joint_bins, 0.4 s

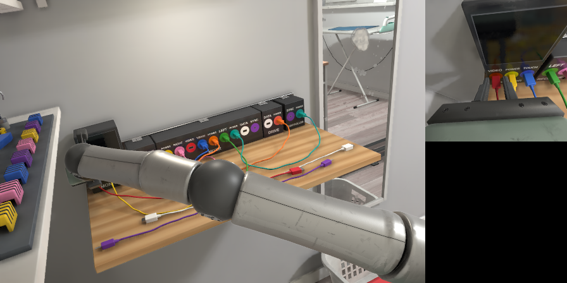R joints -38 65 -44 39 1 43 49, 857 233 66, 76 -27 -59, -33 -94 0, 29. Torso joints 460. Base. Camera -17 473 482, 72 -57 -40, -66 -73 -15

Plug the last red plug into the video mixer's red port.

116 116 123 150 125 124 131 67 128 128 128 128
